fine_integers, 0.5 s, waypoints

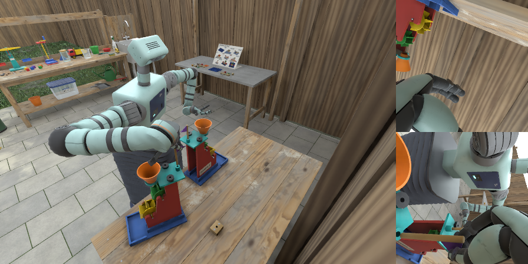R 363 -338 407, 38 38 -84, -67 75 4, 0, tips 12 33 104, 20 43 105, 5 43 105. L 317 396 170, 87 31 37, -34 94 1, 75, tips 13 4 104, 20 -83 106, 5 -83 106. Base. Camera 584 -834 867, -23 78 -59, 96 26 -3
36273,-33810,40704,-9154,24450,3200,0,1249,3334,10424,2015,4263,10537,508,4325,10501,31714,39622,17040,-1952,11794,3103,7494,1259,448,10445,2033,-8285,10551,512,-8328,10563,0,0,0

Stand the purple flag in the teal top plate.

36423,-33379,39601,-9680,24321,3462,0,1455,4458,10008,1832,3643,10291,508,3925,10301,31698,39644,17035,-1957,11784,3101,7465,1273,428,10447,2028,-8281,10554,510,-8392,10562,-5,-3,2
